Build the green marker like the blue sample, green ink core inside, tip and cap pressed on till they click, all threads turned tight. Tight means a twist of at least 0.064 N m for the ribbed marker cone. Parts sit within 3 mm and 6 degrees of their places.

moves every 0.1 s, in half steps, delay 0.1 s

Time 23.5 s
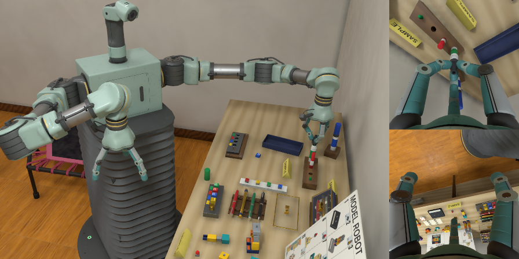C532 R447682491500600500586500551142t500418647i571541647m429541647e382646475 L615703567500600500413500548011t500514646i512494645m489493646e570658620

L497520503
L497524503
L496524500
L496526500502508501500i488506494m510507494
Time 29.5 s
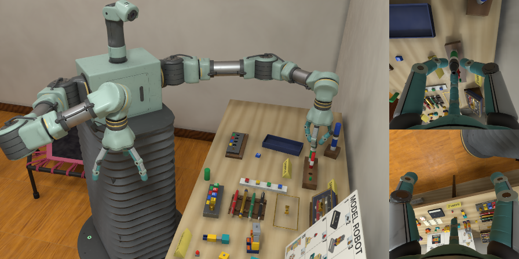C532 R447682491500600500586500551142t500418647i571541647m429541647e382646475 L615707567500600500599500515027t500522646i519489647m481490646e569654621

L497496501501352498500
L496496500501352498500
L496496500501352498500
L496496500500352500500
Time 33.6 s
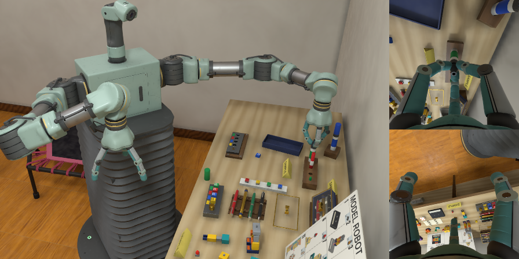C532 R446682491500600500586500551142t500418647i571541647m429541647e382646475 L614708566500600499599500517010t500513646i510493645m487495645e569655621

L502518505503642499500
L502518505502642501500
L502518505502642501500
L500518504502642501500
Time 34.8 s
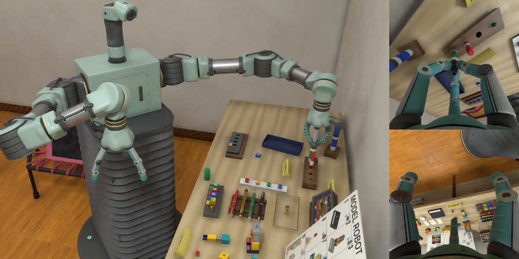C532 R446682491500600500586500551142t500418647i571541647m429541647e382646475 L614708566501600500445500416010t500513646i510493645m487495645e569651621

L500518504502644501500
L500518504502644501500
L500518504502636501500
L498518504501600503500
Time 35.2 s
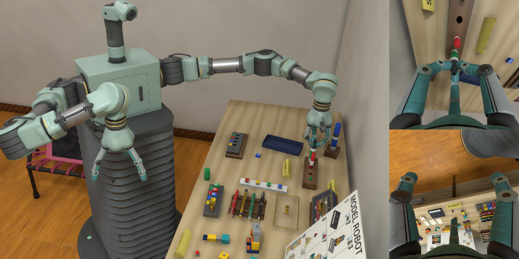C532 R446682491500600500586500551142t500418647i571541647m429541647e382646475 L614708566501600500405501469010t500513646i510493645m488495645e569650621

hold
L498518504501524503500
hold
hold
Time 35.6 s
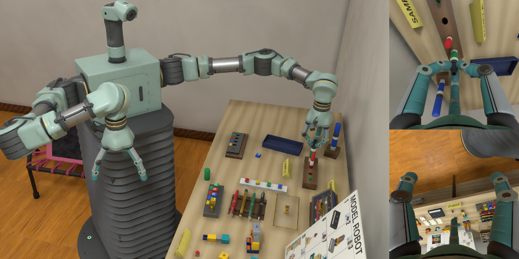C532 R446682491500600500586500551142t500418647i571541647m429541647e382646475 L614708566501600500400501503010t500513646i510493645m488495645e569649621

hold
L498510504500496500500t500495498i494504497m506502497
L498502504499492502500t500501500i499500500m501500500
L498498504499486502500t500502500i501499500m499499500
L498492504501476503500t500503500i503499500m498499500
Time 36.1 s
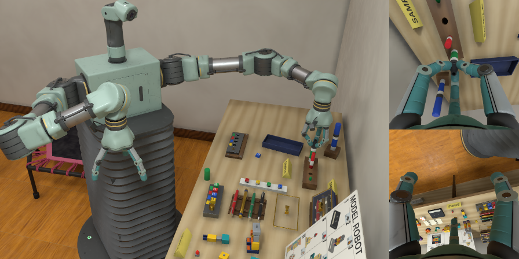C532 R446682491500600500586500551142t500418647i571541647m429541647e382646475 L614708566501600500400501502011t500514646i510493645m487495645e569649621

L497492503500442500500t500504500i504498500m496498500
L497492503500406500500t500504500i504498500
L495494502501378498500m497499500
L496494500500364500500t500502500i503499501m498498501
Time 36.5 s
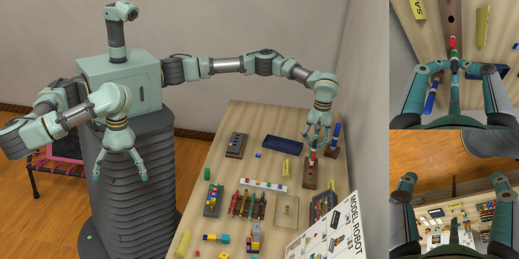C532 R447682491500600500586500551142t500418647i571541647m429541647e382646475 L615708567500600500405500468019t500519646i514491645m484493645e569649621

L496496500500360500500t500502500i503499501m499498501
L497496501498358499500i503499501m499497501
L497498501501358498500t500501501i502499501m499498501
L497498503501358498500t500501501
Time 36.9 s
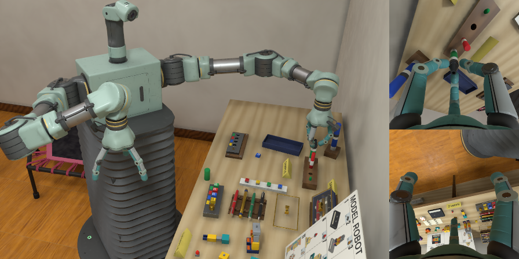C532 R447682491500600500586500551142t500418647i571541647m429541647e382646475 L614707567500600500445500417024t500521646i517490646m482491646e569650621

L497496501501360498500
L497496501498360499500
L497496501498360499500
L497496501500358500500
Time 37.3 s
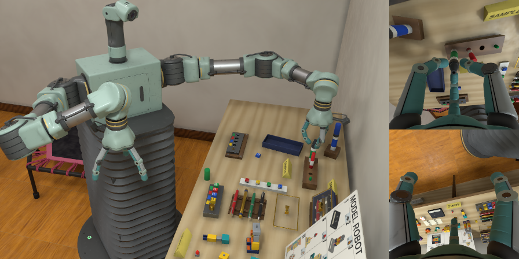C532 R447682491500600500586500551142t500418647i571541647m429541647e382646475 L615707567500600501519500402026t500521647i518489646m482490646e569652621

L497496501500358500500
L496496500500358500500
L496496500501358498500
L496498500501360498500
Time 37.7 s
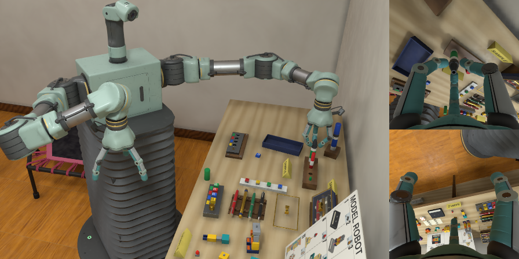C532 R447682491500600500586500551142t500418647i571541647m429541647e382646475 L615707567500600500582500443026t500521647i518489646m482490646e569653621

L497496501500360500500
L497496501500360500500
L497496501500358500500
L496498500500358500500
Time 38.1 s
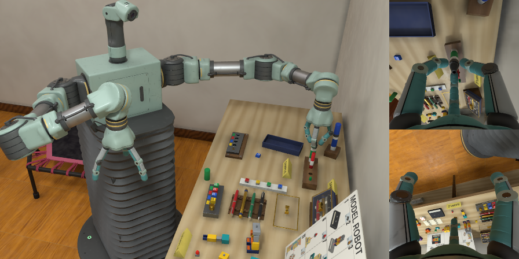C532 R447682491500600500586500551142t500418647i571541647m429541647e382646475 L615707567500600500599500517026t500521647i518489646m482490646e569655621

L497498501501358498500
L497496501501358498500
L497496501501360498500
L497496501498360499500
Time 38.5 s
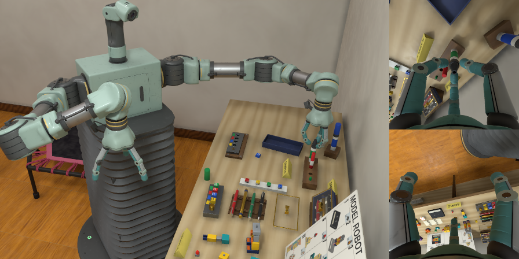C532 R447682491500600500586500551142t500418647i571541647m429541647e382646475 L615707567500600501550499586026t500521647i518489646m482490646e570657620

L496498500498360499500
L496496500498358499500
L497496503500358500500
L497496501500358500500
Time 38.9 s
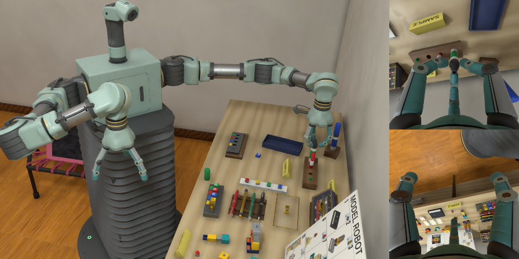C532 R447682491500600500586500551142t500418647i571541647m429541647e382646475 L614707567500600500476500597026t500521647i518489646m482490646e570660620

L497498501500358500500
L496498500500366500500
L496498500500402500500
hold
